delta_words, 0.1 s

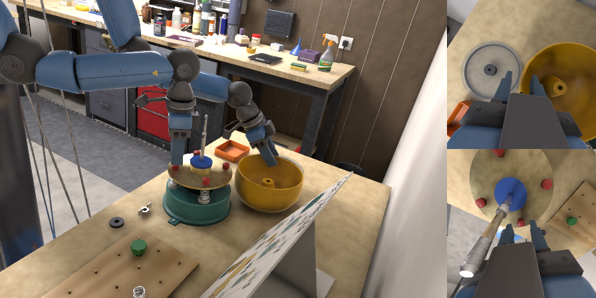R -65 417 729, 0 100 0, 17 0 -99, 36. L 210 483 890, 58 81 -4, -20 9 -97, 40. Camera 572, 6 47 88, 99 -12 0

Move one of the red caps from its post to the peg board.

R down 6 away 1 L up 9 away 1
